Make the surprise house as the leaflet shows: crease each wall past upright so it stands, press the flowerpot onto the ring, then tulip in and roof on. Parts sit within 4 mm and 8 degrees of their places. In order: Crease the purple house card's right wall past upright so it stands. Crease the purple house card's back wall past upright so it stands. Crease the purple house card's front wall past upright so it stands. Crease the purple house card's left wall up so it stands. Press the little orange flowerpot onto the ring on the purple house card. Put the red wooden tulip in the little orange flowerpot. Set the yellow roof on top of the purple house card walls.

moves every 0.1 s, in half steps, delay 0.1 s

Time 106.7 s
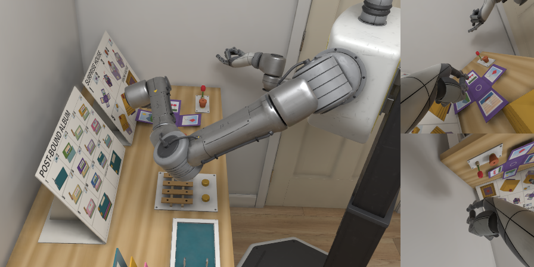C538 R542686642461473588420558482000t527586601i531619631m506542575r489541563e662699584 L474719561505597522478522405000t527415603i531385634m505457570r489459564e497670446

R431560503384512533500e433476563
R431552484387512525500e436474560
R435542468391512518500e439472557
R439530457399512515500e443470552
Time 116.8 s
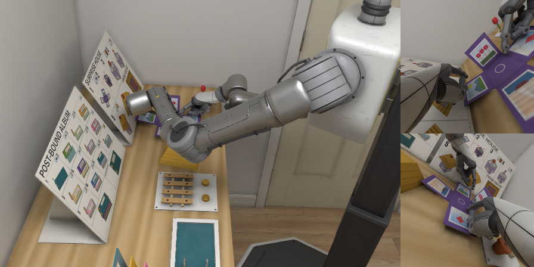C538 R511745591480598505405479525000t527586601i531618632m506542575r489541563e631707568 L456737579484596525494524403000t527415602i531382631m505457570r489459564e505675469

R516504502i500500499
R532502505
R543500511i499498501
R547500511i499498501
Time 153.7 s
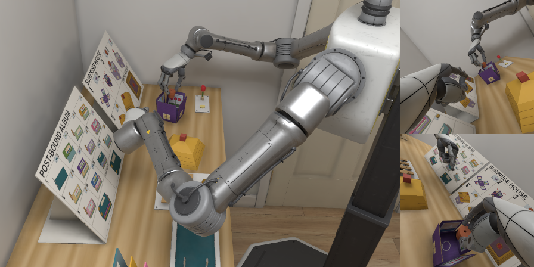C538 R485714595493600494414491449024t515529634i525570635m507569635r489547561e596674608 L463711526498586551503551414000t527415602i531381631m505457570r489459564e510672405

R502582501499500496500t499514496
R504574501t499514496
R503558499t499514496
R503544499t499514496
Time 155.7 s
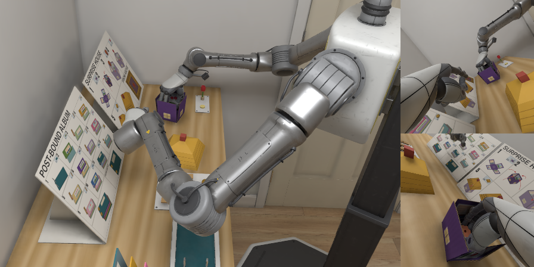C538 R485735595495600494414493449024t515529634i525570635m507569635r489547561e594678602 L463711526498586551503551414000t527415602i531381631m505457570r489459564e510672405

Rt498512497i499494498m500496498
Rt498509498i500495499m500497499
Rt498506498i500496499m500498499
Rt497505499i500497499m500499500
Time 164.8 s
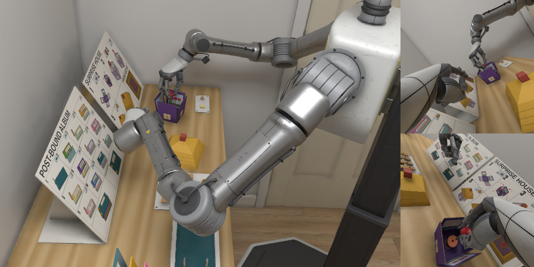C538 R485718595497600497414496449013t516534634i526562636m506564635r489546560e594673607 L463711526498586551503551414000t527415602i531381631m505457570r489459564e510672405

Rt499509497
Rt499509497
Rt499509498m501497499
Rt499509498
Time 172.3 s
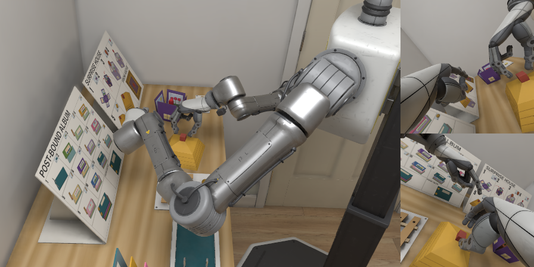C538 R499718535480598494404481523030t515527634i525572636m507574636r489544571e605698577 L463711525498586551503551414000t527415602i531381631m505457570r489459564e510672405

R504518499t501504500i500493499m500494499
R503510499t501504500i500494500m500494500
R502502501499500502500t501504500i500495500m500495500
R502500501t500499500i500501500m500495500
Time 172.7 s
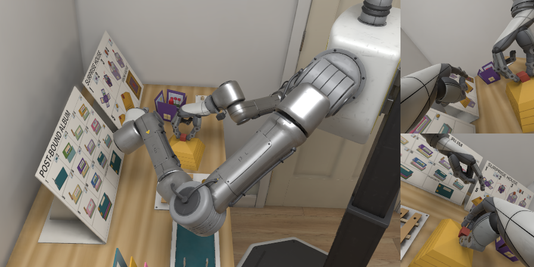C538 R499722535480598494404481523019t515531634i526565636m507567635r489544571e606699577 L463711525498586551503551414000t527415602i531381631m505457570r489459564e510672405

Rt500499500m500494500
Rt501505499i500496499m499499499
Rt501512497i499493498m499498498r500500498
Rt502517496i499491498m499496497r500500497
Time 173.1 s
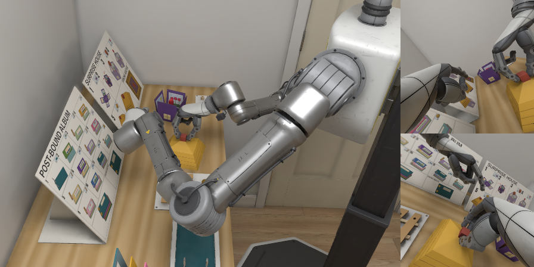C538 R499722535479598494405481523017t515531634i526564635m507565636r489544571e607699577 L463711526498586551503551414000t527415602i531381631m505457570r489459564e510672405

Rt502516496m500494497r500500497
Rt501515496m500493497r500500497
Rt501514496i498491497r500500497
R504492501t501514496r500500497
R504482501t501514496r500501497
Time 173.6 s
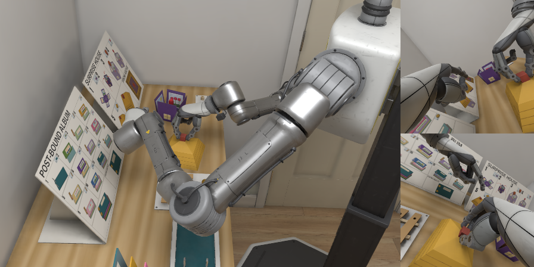C538 R499722535479598494405481523015t516533634i526564636m507565635r489544567e607699577 L463711526498586551503551414000t527415602i531381631m505457570r489459564e510672405

R502464501t501515496r500501497
R503446499t501515496m499494498r500501497
R502422501t501515496r500501497
R501404503t501515495e457476512
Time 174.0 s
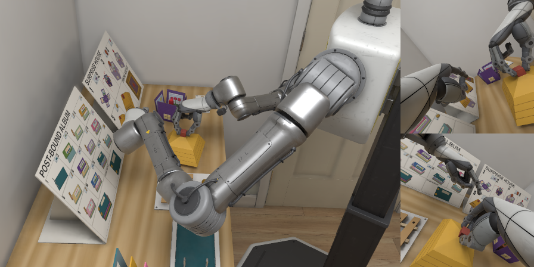C538 R499716535479598494405481523015t516532634i526564636m507564635r489545563e605698578 L463711526498586551503551414000t527415602i531381631m505457570r489459564e510672405

R498398516t501515495r500501498e452468521
R495408537501502498500t501515495e456466527
R489434566501504498500t501515496e474470537
R483464589500504500500t501515496e494474547
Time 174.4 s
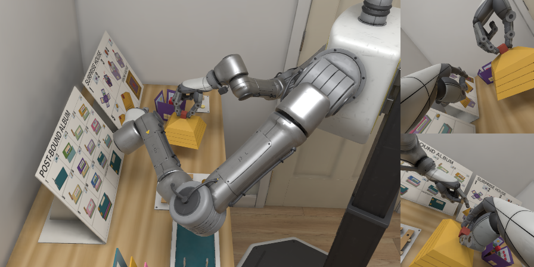C538 R498697538479598494405481524015t516532634i526564636m506564635r489546560e597693581 L463711525498586551503551414000t527415602i531381631m505457570r489459564e510672405

R480486603500506500500t501515496e507478551
R479494605500506500500t501515496e511478551
R479496605502506501500t501515496e512476549
R479498605501506503500t500515496e514476545
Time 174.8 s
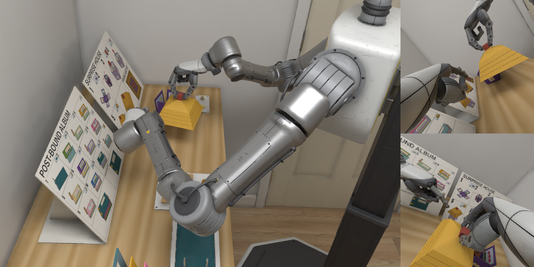C538 R493692558480598494405482527015t516532634i526564636m506564635r489546560e597688591 L463711526498586551503551414000t527415602i531381631m505457570r489459564e510672405

R479498605501508503500t500515496e512476543
R481498606499508502500t500515496
R481500600500506500500t500515496
R483504589500506500500t500515496
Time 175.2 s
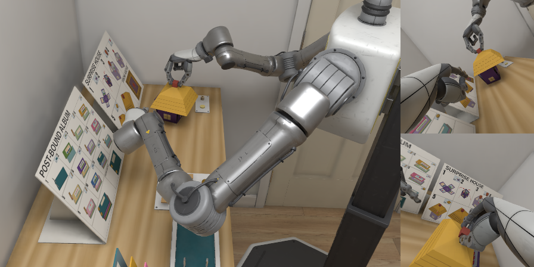C538 R489692579479598496407481531015t516532634i526564636m506564635r489546560e600683600 L463711526498586551503551414000t527415602i531381631m505457570r489459564e510672405

R488512568t500515496
R495520545t500515496
R499516521t500515496
Rt500515496m500495498
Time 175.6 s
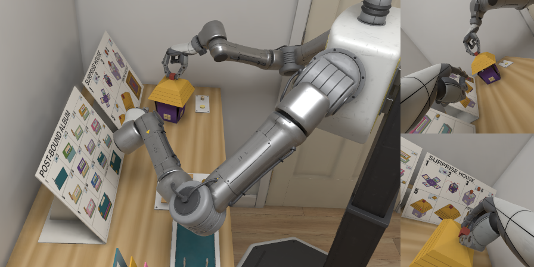C538 R485695594479598496408482534015t516532634i526564636m506564635r489546560e601680605 L463711526498586551503551414000t527415602i531381631m505457570r489459564e510672405

Rt500515496
Rt500515496
Rt500515496
Rt500515496
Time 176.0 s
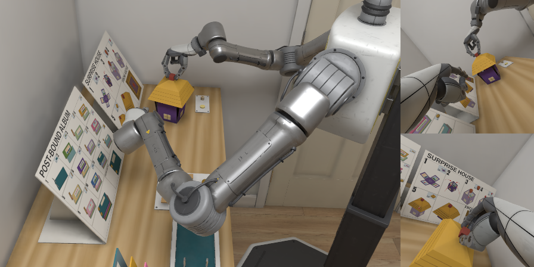C538 R485696595479598496408481534015t516532634i526564636m507564635r489546560e602680605 L463711526498586551503551414000t527415602i531381631m505457570r489459564e510672405

R501502503t500515496
R498508506496500499500t499515496
R498516506t499515496
R501520504t499515496
R504526501t499515496
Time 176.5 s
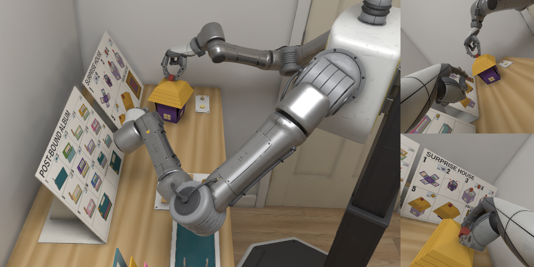C538 R484698596480598495408482534015t516532634i526564636m507564635r489546560e602680604 L463711526498586551503551414000t527415602i531381631m505457570r489459564e510672405

R505528498t499515496
R505528498500500500500t499515496
R505528498t499515496
R505526498t499515496
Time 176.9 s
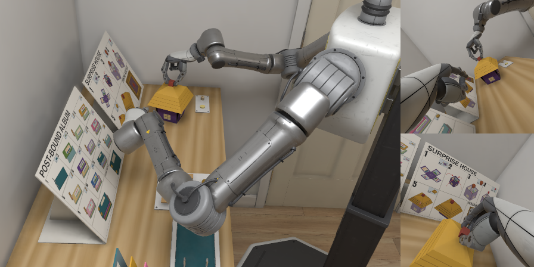C538 R485704595480598495408483534015t516532634i526564636m507564635r489546560e603683603 L463711526498586551503551414000t527415602i531381631m505457570r489459564e510672405

R503524497t499515496
R503518499t499515496
R502516501t499515496
R502512501t499515496
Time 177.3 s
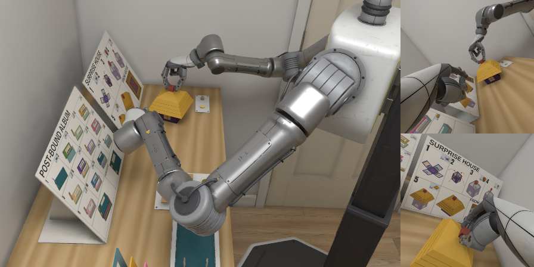C538 R485709595480598495408483534015t515532634i526564636m507564635r489546560e604684601 L463711526498586551503551414000t527415602i531381631m505457570r489459564e510672405

R503510499t499515496
R504506499t499515496
Rt499515496
R504500501t499515496
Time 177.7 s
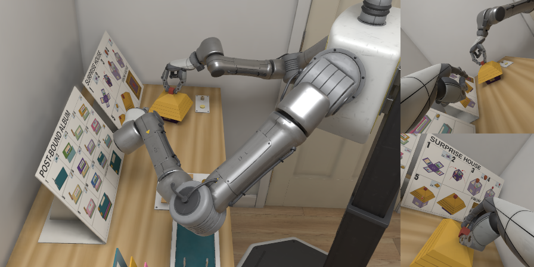C538 R485712595480598495408483534015t515532634i526564636m507564635r489546560e605685600 L463711526498586551503551414000t527415602i531381631m505457570r489459564e510672405

Rt499515496
Rt498515496
Rt498515496
Rt498515496
Rt499507498i499495499m500498499
Rt500500499i500499500m500499500
R502498501t500499500i500501500m500501500
hold
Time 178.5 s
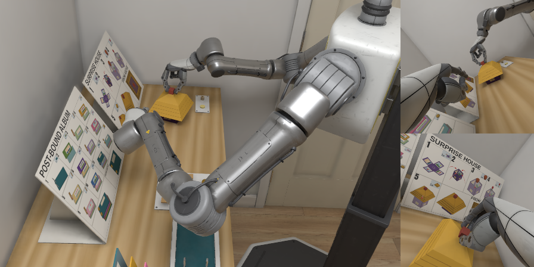C538 R485712595480598495408483534017t515531634i526564636m507565636r489546560e605685600 L463711526498586551503551414000t527415602i531381631m505457570r489459564e510672405

Rt500499500i500501500m500501500
Ri500501500m500502500
Rt499496500i500505500m500505500r500500501
Rt499494500i500510500m500509500r500498505
Rt499492500i500512500m500511500r500497507
Rt499491500i500512500m500511500r500498507
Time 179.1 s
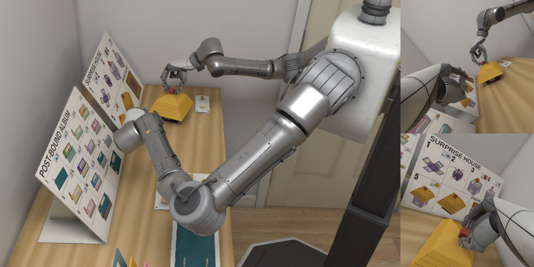C538 R485712595480598495408483534028t515527634i526570636m507571635r489546562e605685600 L463711526498586551503551414000t527415602i531381631m505457570r489459564e510672405

Rm500508500r500499506
Rt500497500
hold
Rr500500501
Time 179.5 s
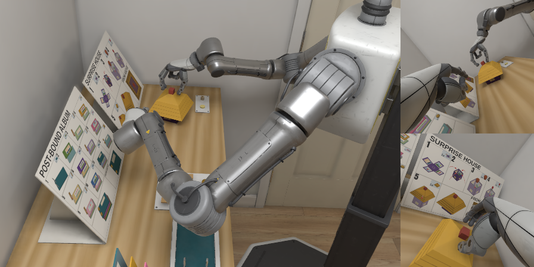C538 R485712595480598495408483534048t513518634i526582636m507582636r489543570e605685600 L463711526498586551503551414000t527415602i531381631m505457570r489459564e510672405

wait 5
R502496501
R502492501
R504484501
R504470501
R506452502
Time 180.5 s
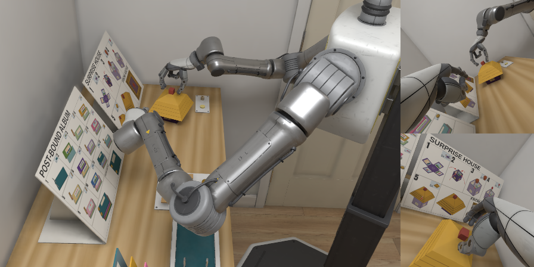C538 R485710595480598495408483534048t513518634i526582636m507583636r489543571e605685601 L463711526498586551503551414000t527415602i531381631m505457570r489459564e510672405

R517440511e500476530
R536436524
R553446536
R563464544
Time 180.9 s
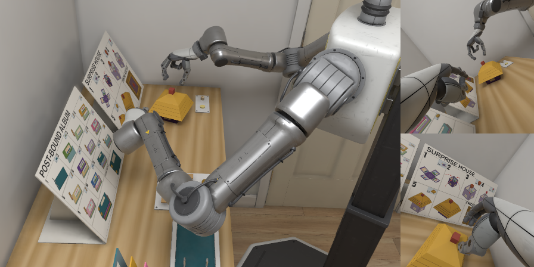C538 R488700597479598495408482534048t513518634i526582636m507583636r489543571e606681606 L463711526498586551503551414000t527415602i531381631m505457570r489459564e510672405

R560478545
R552488538
R534492523
R517496511
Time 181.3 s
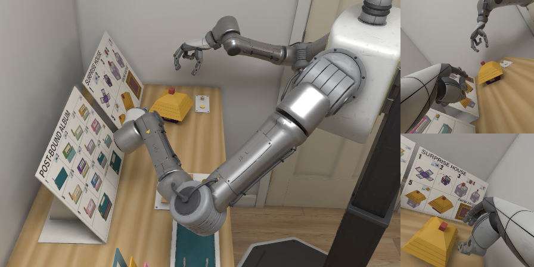C538 R500694606479598495408482534048t513518634i526582636m507583636r489543571e616679612 L463711526498586551503551414000t527415602i531381631m505457570r489459564e510672405

hold
hold
hold
hold
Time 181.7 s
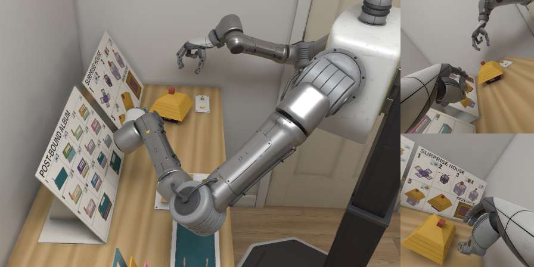C538 R502694607480598495408483534048t513518634i526582636m507583636r489543571e618679613 L463711526498586551503551414000t527415602i531381631m505457570r489459564e510672405

hold
hold
hold
hold
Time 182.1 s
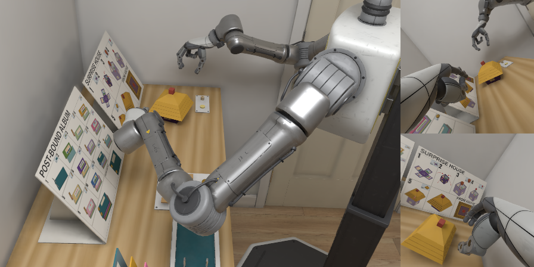C538 R502694607480598495408483534048t513518634i526582636m507583636r489543571e618679613 L463711526498586551503551414000t527415602i531381631m505457570r489459564e510672405

hold
hold
hold
hold
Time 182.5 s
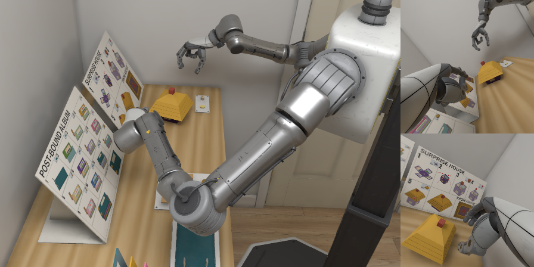C538 R502694607480598495408483534048t513518634i526582636m507583636r489543571e618679613 L463711526498586551503551414000t527415602i531381631m505457570r489459564e510672405

done
